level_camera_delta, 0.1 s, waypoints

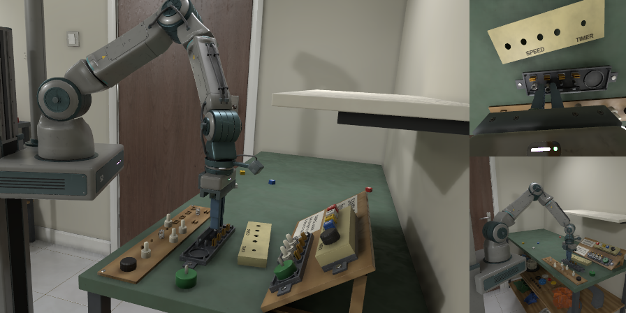R -23 326 809, 0 100 0, -30 0 -95, 11. Base. Camera 1164, 1 20 98, 100 -6 0

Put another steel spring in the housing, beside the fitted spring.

R500506500500500500497 B501500500
